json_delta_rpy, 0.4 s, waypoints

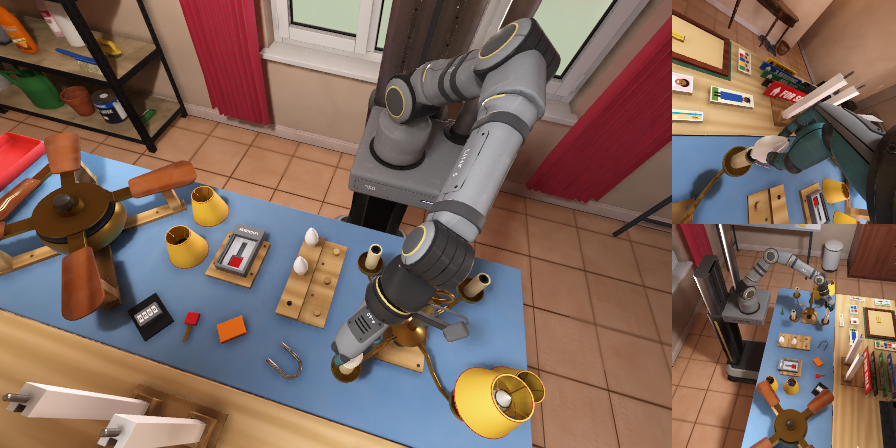R 594 5 1013, -1 2 -100, 74 -67 -2, 12, tips 13 22 104, 13 56 105, 5 37 54. Base. Camera 704 -23 1511, -54 -10 -83, -27 96 6

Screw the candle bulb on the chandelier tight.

{"arm": {"position": {"x": -0.5, "y": 1.9, "z": 0.0}, "rotation": {"roll": -1.1, "pitch": -0.9, "yaw": -45.3}, "grip": 0.00, "thumb": {"thumb_x": 1.5, "thumb_y": 10.8, "thumb_z": -2.8}, "index": {"index_x": 1.0, "index_y": -9.0, "index_z": -2.1}, "middle": {"middle_x": 0.0, "middle_y": 0.8, "middle_z": -0.5}}, "base": {"forward": -0.1, "left": 0.1, "turn_left": 0.0}}
